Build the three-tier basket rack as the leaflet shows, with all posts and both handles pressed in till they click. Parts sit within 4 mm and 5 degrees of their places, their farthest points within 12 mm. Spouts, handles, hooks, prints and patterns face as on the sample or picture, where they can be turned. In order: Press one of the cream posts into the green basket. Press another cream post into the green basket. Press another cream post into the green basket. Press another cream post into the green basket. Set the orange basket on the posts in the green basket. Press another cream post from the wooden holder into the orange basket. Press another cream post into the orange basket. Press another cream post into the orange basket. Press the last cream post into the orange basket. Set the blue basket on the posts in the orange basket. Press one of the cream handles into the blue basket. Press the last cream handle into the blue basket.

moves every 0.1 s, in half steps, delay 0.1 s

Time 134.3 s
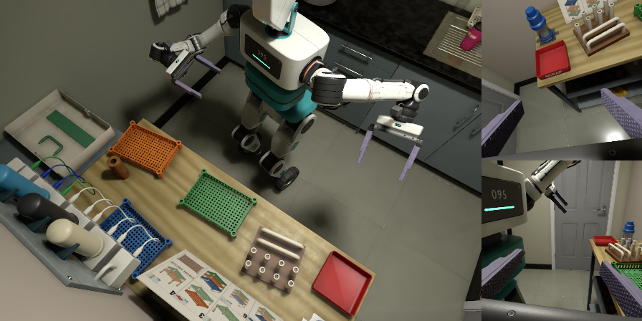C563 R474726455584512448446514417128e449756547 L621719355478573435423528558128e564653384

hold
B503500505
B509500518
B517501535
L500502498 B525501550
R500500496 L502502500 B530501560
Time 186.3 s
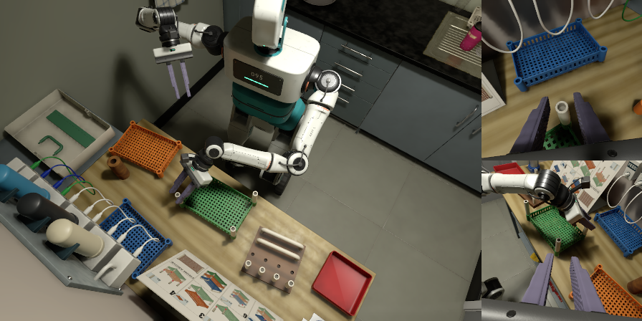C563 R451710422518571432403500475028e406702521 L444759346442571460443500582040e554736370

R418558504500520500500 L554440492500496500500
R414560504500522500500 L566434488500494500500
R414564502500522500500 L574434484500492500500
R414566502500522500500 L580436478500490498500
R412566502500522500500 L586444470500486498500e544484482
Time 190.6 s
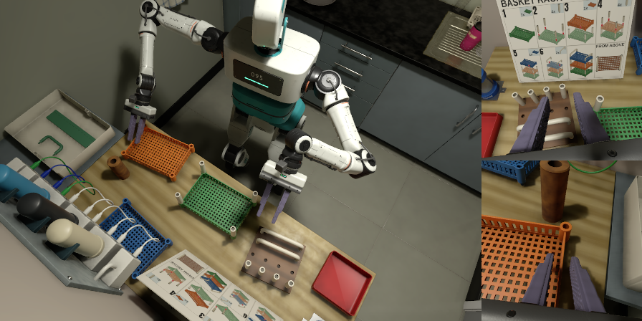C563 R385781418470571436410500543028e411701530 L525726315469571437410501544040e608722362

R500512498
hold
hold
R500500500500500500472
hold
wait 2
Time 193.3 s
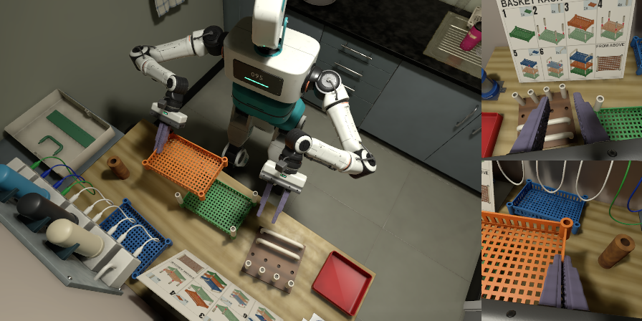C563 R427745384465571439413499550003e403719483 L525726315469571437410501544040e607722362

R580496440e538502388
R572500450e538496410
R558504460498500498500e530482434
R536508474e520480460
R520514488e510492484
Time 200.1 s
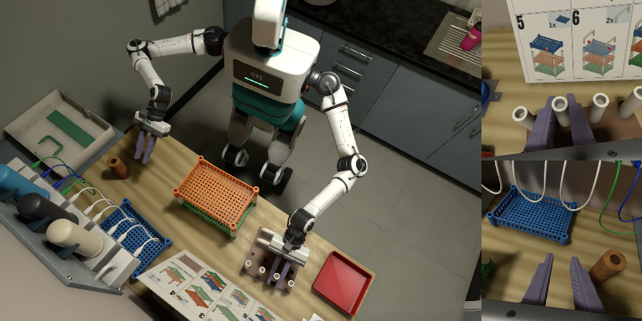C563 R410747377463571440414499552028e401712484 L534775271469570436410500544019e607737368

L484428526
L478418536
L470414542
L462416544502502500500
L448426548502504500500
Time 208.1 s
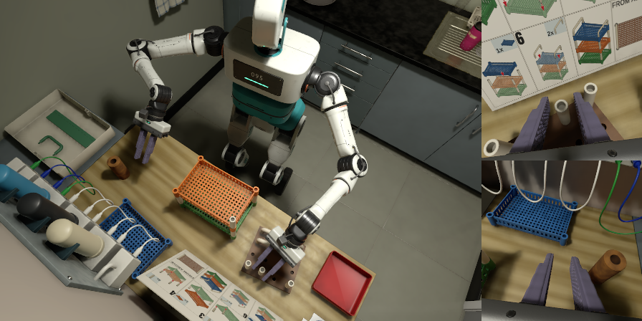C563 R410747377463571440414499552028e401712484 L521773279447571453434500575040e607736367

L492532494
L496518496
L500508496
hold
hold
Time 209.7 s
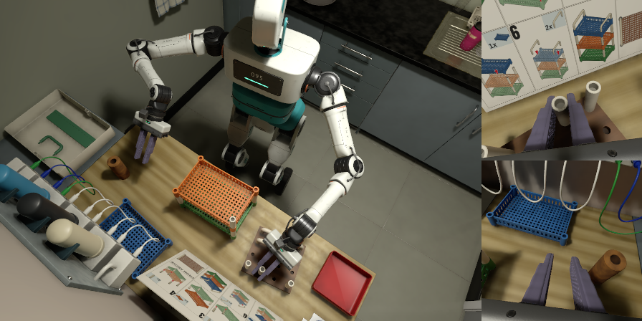C563 R410747377463571440414499552028e401712484 L520775278447571453433500575019e604737367

L498428540
L498418552
L496414560500502500500
L492416566
L486422570502504500500
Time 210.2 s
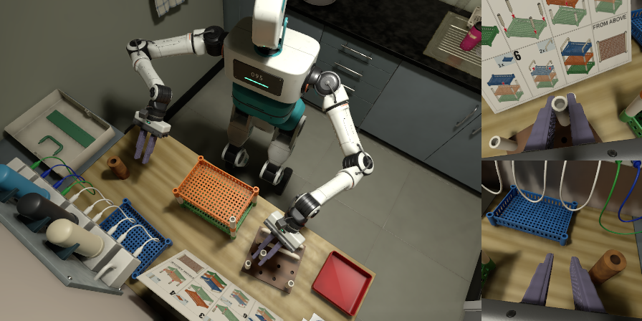C563 R410747377463571440414499552028e401712484 L519755290447570452433501575019e611731366

L476430576
L464440582502504500500
L454454586500506500500
L446470588500508498500
L438480588502510500500
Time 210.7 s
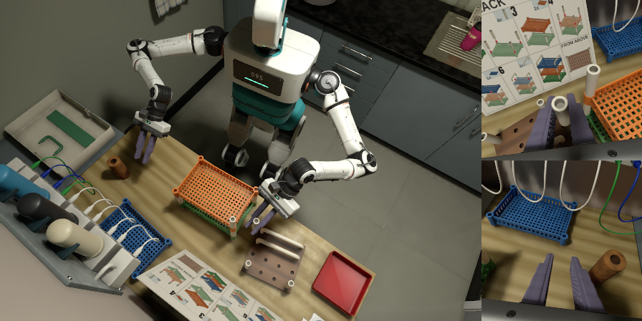C563 R410747377463571440414499552028e401712484 L512737311446570454436500577019e610726364

L436484588502510500500
L436486588500510500500
L436486590500512500500
L436486590500514500500
L434488588500512500500
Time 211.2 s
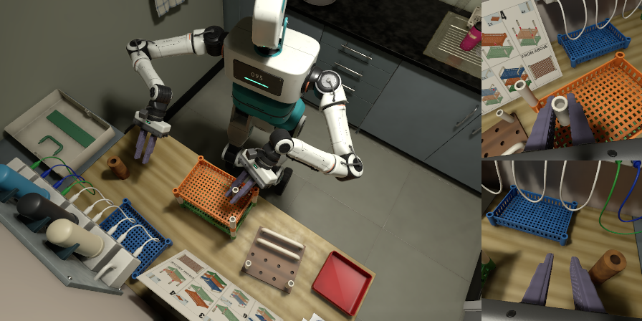C563 R410747377463571440414499552028e401712484 L494732336442571460443501582019e596726360

L430494584502510500500
L426498582502510500500
L426500580500508502500
L424502578500508502500
L424504574500506500500
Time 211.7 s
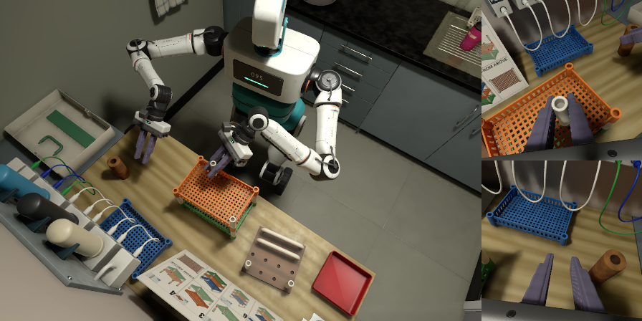C563 R410747377463571440414499552028e401712484 L474730359438571465451500587019e574724360

L432504566500504500500
L444506556500504502500
L464512536e462508518
L482516518
L494512508
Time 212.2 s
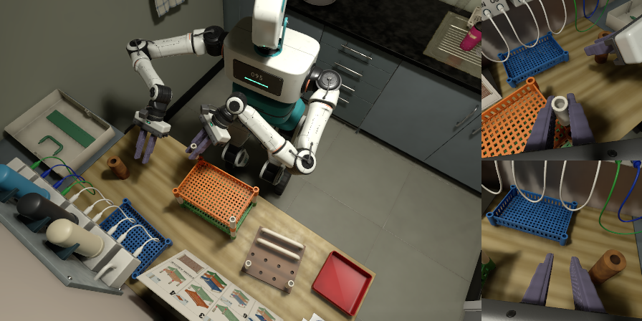C563 R410746377463571440414499552028e401712484 L458732376437571468455500589019e556723364

hold
hold
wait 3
L500500498
hold
hold
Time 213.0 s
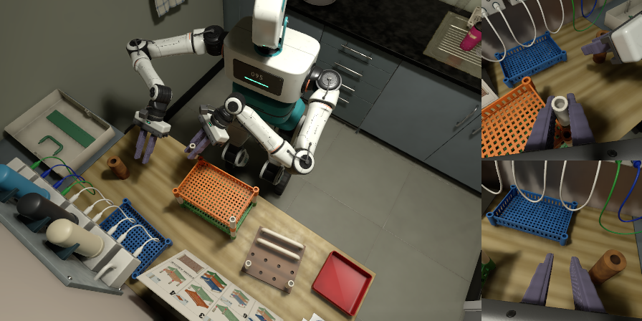C563 R410747377463571440414499552028e401712484 L457734376437570468455500589019e556724365

hold
L514504506500500498500
L524510510
L520518508
L512522504
L504522504
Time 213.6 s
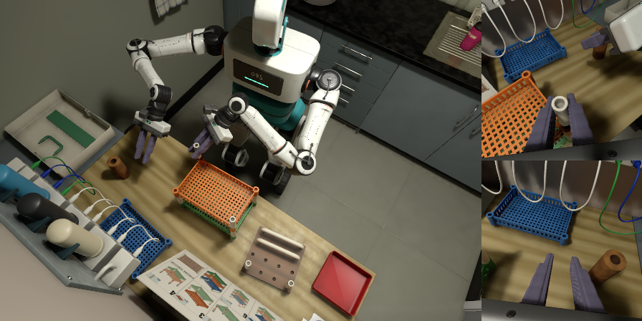C563 R410747377463571440414499552028e401712484 L461736378437571468455500589019e558726364

L502522502
L500518500
L500512500
L500506500
hold
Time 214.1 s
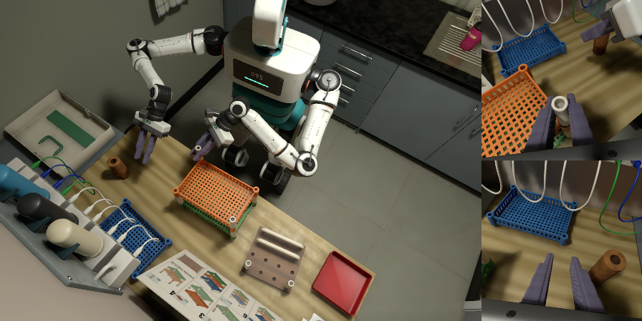C563 R410747377463571440414499552028e401712484 L461740378437571468455500589019e560729365

hold
L500518500502500496500
L500530500
L500538500502500496500
L500544498504500494500
L500546498
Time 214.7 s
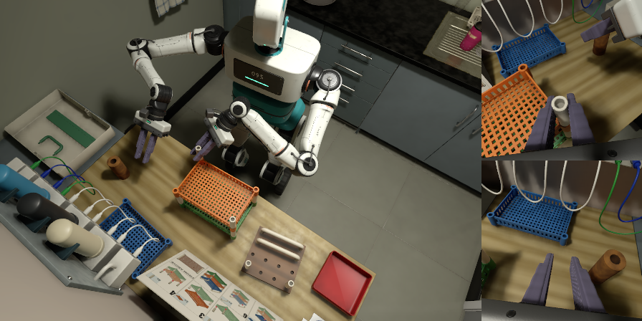C563 R410746377463571440414499552028e401711484 L461741378437570468455500589019e560729365

hold
hold
L500524500502500494500
L502506500500500498521
L502502500
L500500500
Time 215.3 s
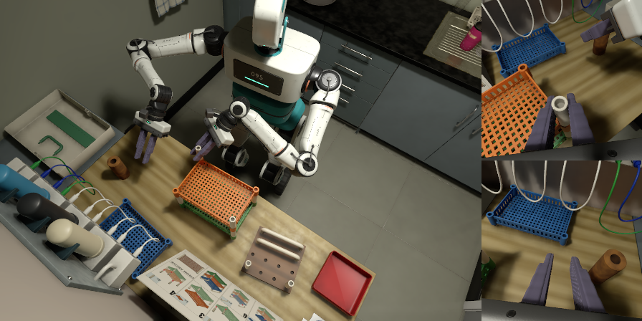C563 R410747377463571440414499552028e401712484 L461741378437570468455500589019e560729365

L500500500
hold
hold
L502498500
L504482502
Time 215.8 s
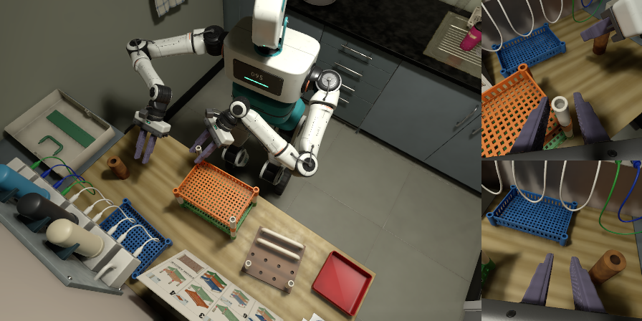C563 R410746377463571440414499552028e401712484 L461741378437571468455500589040e560729365

L508462504
L512442506
L514436502500498500500e490452490
L510444484500492500500e496442488
L504458460500486500500e502454490
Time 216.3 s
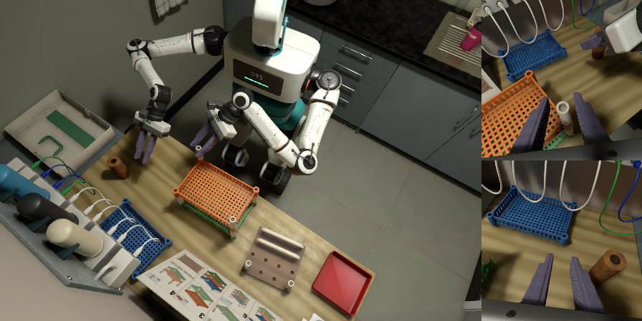C563 R410747377463571440414499552028e401712484 L464729379437571468455500589040e558721363

L508474434500480500500
L516486414500476500500
L524494400500478500500
L528496394500480500500
L532498394500484500500
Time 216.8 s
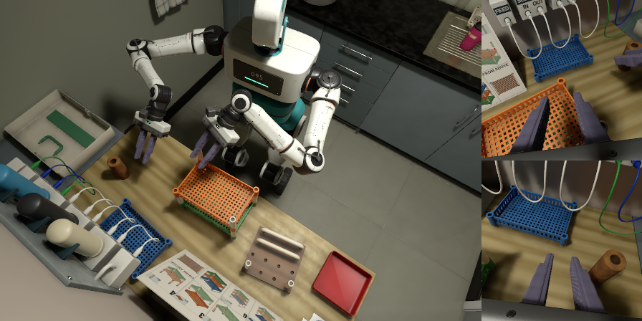C563 R410747377463571440414499552028e401712484 L467722360444571457439500579040e562714360

L536498396500486500500
L542502398498488500500
L546502402498490500500
L550502402500490500500
L552504404500490500500
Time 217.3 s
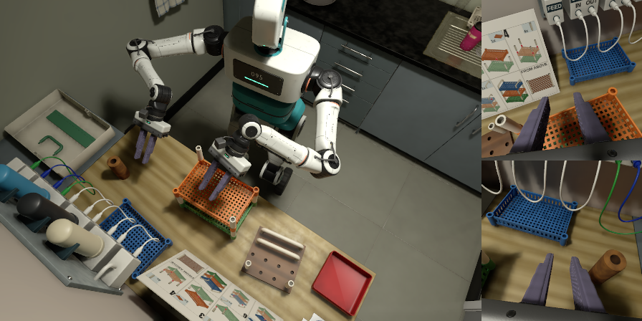C563 R410747377463571440414499552028e401712484 L478722331450571450430500571040e575714358

L552508406498492500500
L554512408498492500500
L556524412500490500500
L556540418500490502500
L554556428498490502500
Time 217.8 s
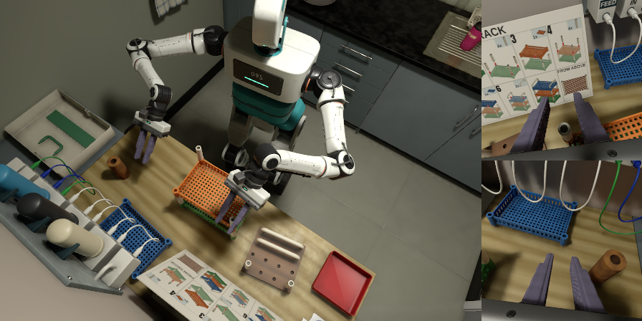C563 R410747377463571440414499552028e401712484 L493726305455571446424500565040e587715357

L552570440498490500500
L544586456500490500500
L540594468500490500500
L536592476500492500500
L530582480498494500500
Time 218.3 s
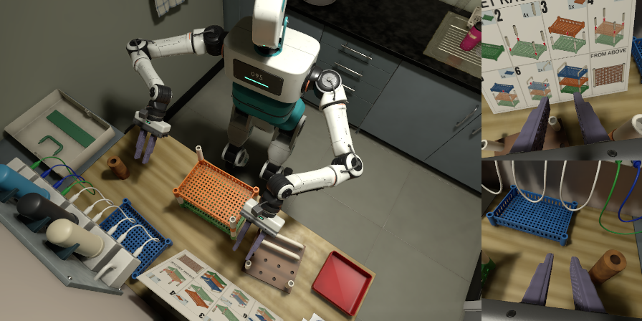C563 R410747377463571440414499552028e401712484 L507746290460571442418500557040e597724360

L524564486
L516544492500498500500
L508520496
L502506498
hold
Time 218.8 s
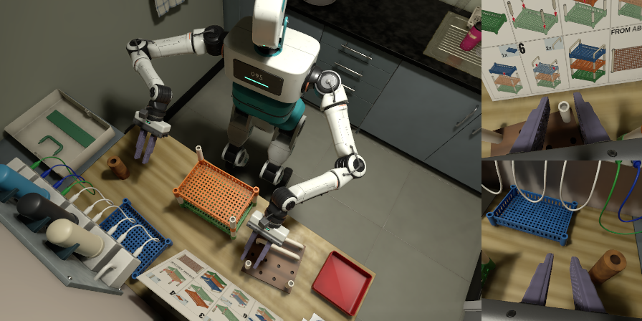C563 R410747377463571440414499552028e401712484 L513761287461571441416500555040e602730363

hold
L496514496
L492532492
L490548490
L488554486
L490552486
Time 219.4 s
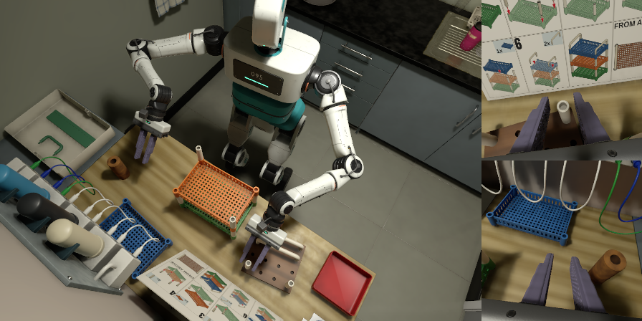C563 R410747377463571440414499552028e401712484 L511768285462571441416500555040e600733364

L492546488
L494532492
L498520496
hold
L498502500
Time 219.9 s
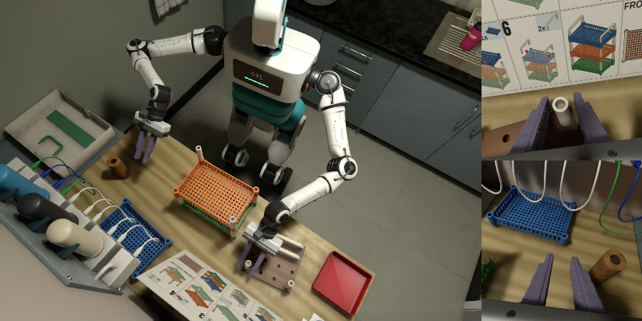C563 R410747377463571440414499552028e401712484 L509779282462571441416500555040e597736365

hold
L500500500500500500460
hold
hold
hold
hold
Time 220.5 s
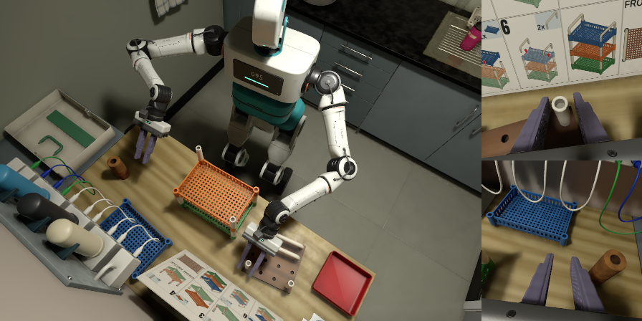C563 R410747377463571440414499552028e401712484 L509779282461571441416500555029e597736365

hold
L500490500
L500474500
L498458500
L496448500
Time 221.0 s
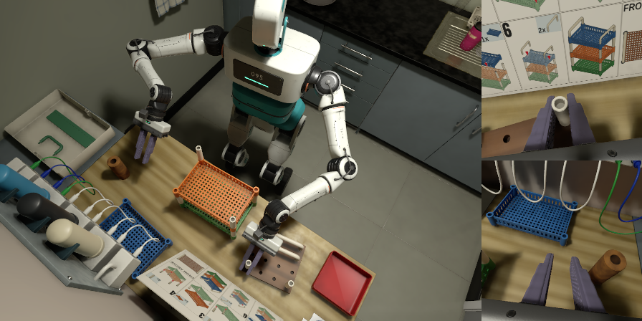C563 R410747377463571440414499552028e401712484 L509776282461571441416500555019e597736365

L494434502500502500500
L490418506500504500500
L484406510500506500500
L474404516502508500500
L456414524502512500500
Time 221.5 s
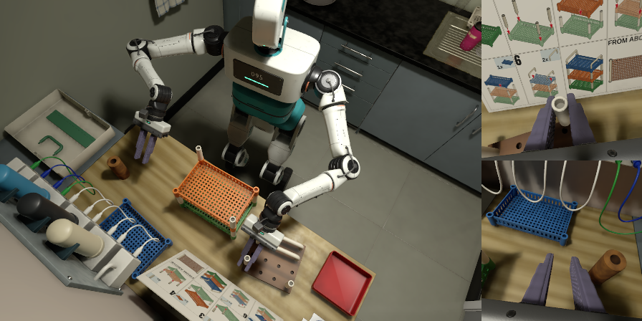C563 R410747377463571440414499552028e401712484 L507756284460570442418500557019e596728361

L438430534500516500500
L428444546500518500500
L424458556500516500500
L424466564500514500500
L426472568500512500500
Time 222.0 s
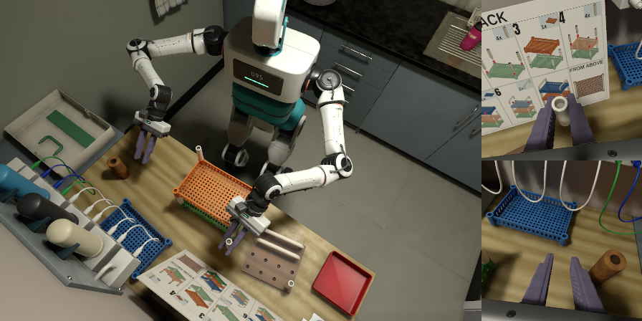C563 R410747377463571440414499552028e401712484 L490738294452571448427500568019e585720358

L428474570500508500500
L430478570500506500500
L430480572500506500500
L430482572500506502500
L428484572500506502500
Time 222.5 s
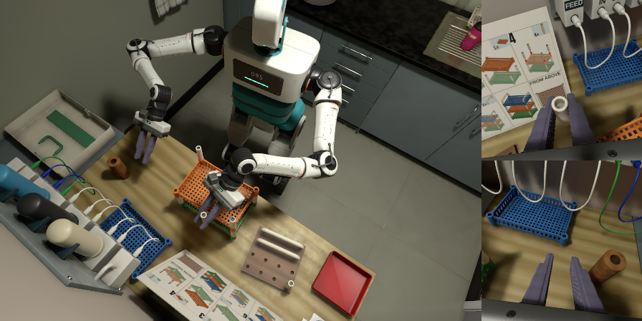C563 R410747377463571440414499552028e401712484 L470731314448571452432500574019e571717359

L426488572500508500500
L422494570500512500500
L420502566500514500500
L426508558500514500500
L434512548500510502500
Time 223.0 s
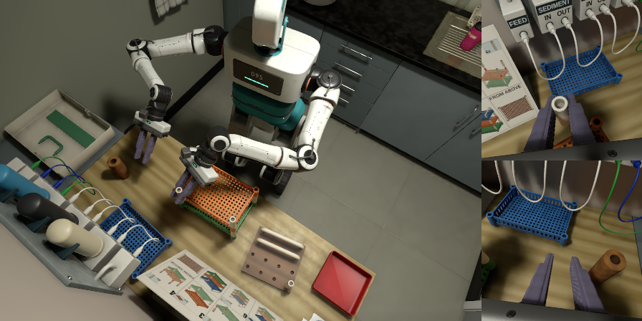C563 R410747377463571440414499552028e401712484 L449729333444571457439500580019e554714363

L452516534500506502500
L472520520
L488516510500502500500
hold
L500502500
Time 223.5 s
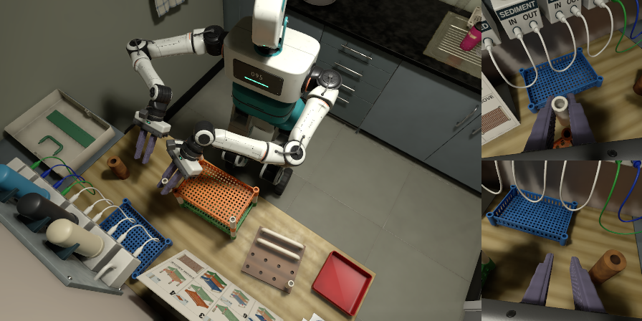C563 R410747377463571440414499552028e401712484 L437733342442571460444500583019e546714367

hold
hold
L512506506
L522512512
L520518512
L510520508
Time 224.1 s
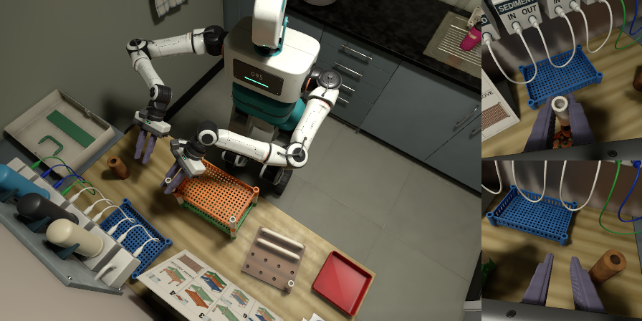C563 R410747377463571440414499552028e401712484 L440735343441571460444500583019e549716366

L502522502
L500522500
L500518500
L500512500
hold
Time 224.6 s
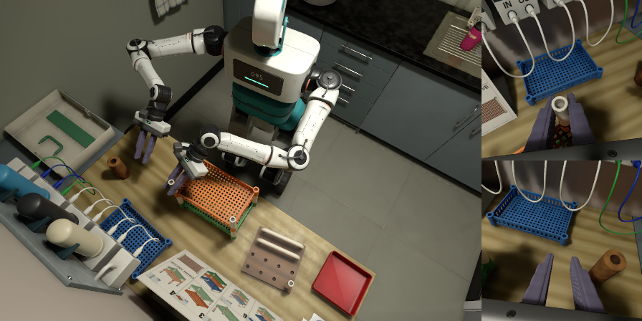C563 R410747377463571440414499552028e401712484 L441740344441571460444500583019e550719366

L500508500
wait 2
L500524500502500498500
L500538500504500496500
L500548498504500494500
L498556498
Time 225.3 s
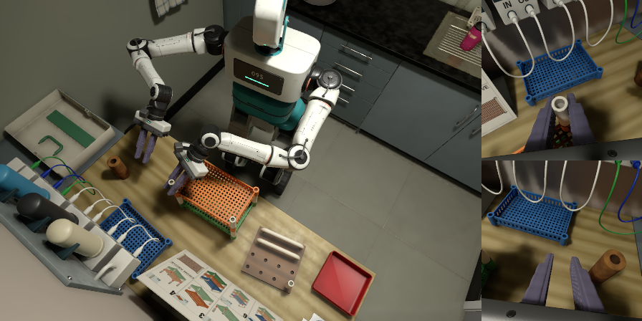C563 R410746377463571440414499552028e401711484 L441740344441570460444500583019e551720366

hold
L500558498
hold
R496504496 L500558498506498492500
hold
hold
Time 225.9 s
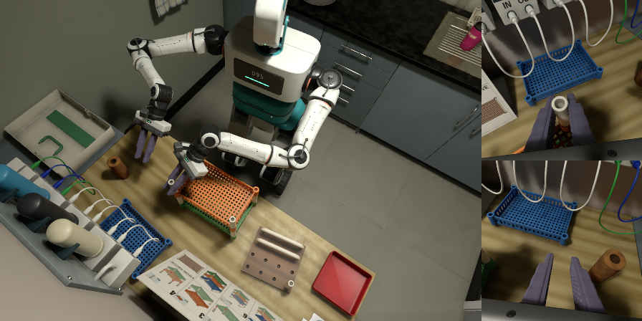C563 R410746378463571440414499552028e401712484 L441740344441570460444500583019e550720366

L500558498506500494500
L500552498
L500530498504500496500
L500506500502500498521
L500502500
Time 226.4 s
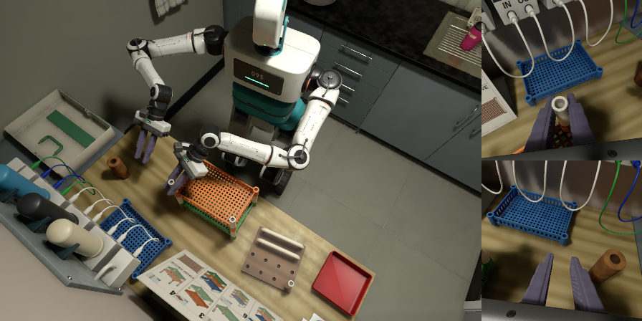C563 R410747377463571440414499552028e401712484 L441740344441571460444500583019e550720366

L500500500500500500500
hold
hold
hold
L500498502
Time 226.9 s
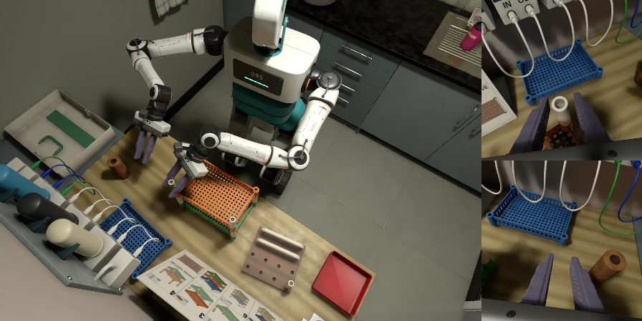C563 R410746377463571440414499552028e401712484 L441740344441571460444500583040e551720366

L504482504
L508464506
L512444506
L518436506
L528442498500496500500
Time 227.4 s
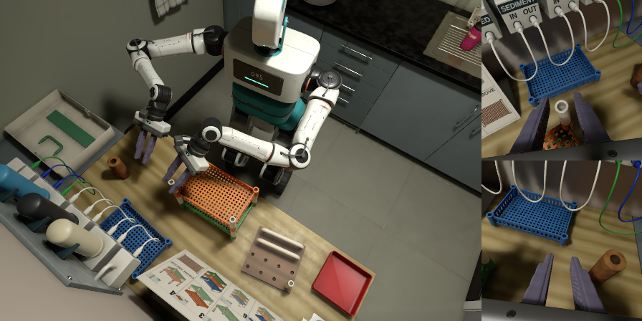C563 R410747377463571440414499552028e401712484 L443731345441570460444500583040e551716365

L540460482500492500500e516486490
L552478462500488500500e526500488
L562494446502484500500e540504484
L572504432500482500500e550508482
L576510426500484500500
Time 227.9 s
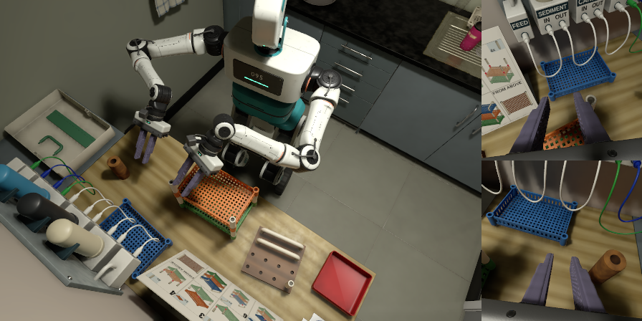C563 R410747377463571440414499552028e401712484 L457723336446571454436500576040e557712362

L578512424500486500500
L576512424500488498500
L576514426500488498500
L576514426500488500500
L578516426500488500500
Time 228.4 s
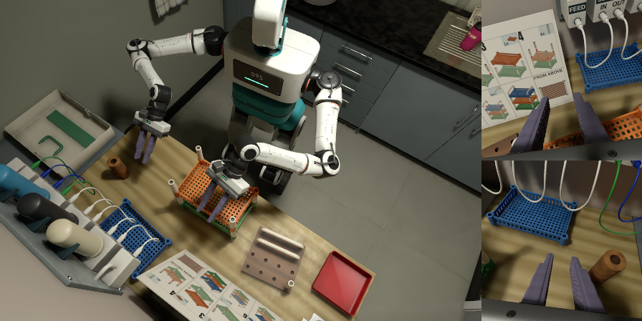C563 R410747377463571440414499552028e401712484 L478727315452571448426500568040e574716358

L580518428500486500500
L582520432500486500500
L582524436500484500500
L586528442500482500500
L588534448500482500500
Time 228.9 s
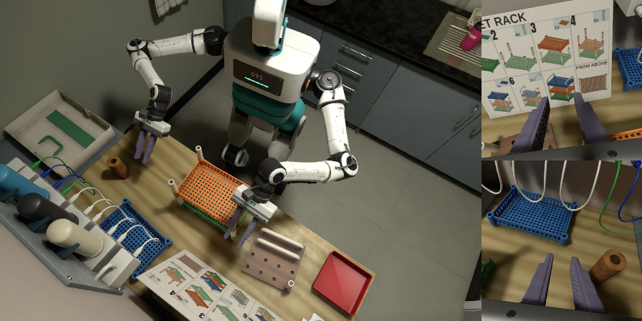C563 R410747377463571440414499552028e401712484 L501732296459571442418500557040e590719358

L588540452500484498500
L586548454500484498500
L584552456498484500500
L582554456498484500500
L582556456500484500500
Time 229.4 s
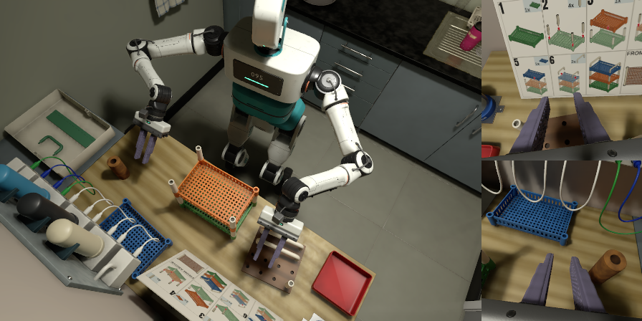C563 R410747377463571440414499552028e401712484 L525745283469571436410500544040e605723362

L580556458500484500500
L574554460500486500500
L566550464500490500500
L552538472500494500500
L534524482500496500500
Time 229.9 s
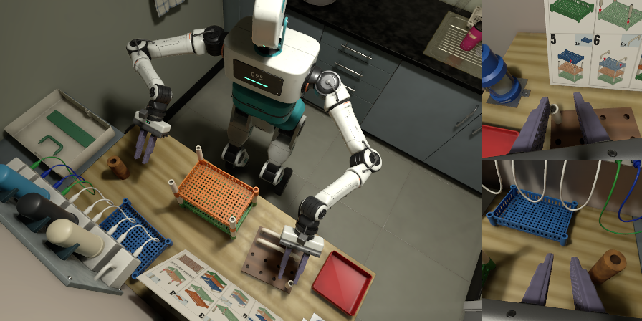C563 R410747377463571440414499552028e401712484 L546759273477571433405500532040e615727367

L516512492
L504504498
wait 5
L498500500
hold
hold
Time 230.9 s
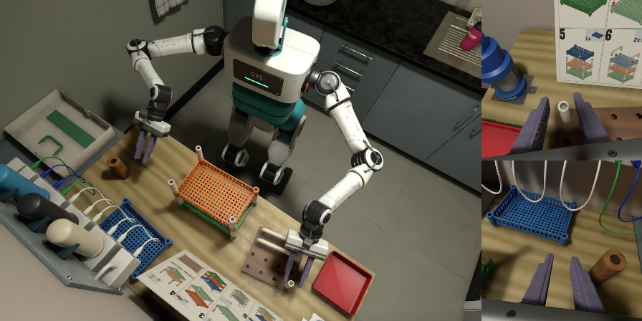C563 R410747377463571440414499552028e401712484 L548762271478571433405500531040e617727368

hold
L498514496
L496532490
L494548486
L496556484
L494554484
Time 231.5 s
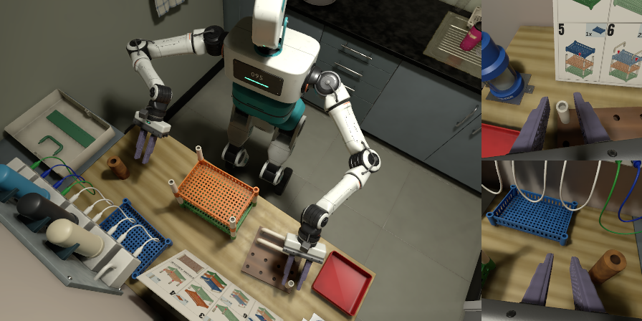C563 R410747377463571440414499552028e401712484 L548768269478571433405500531040e615729368

L496544486
L496532490
L500520494
hold
L500502500
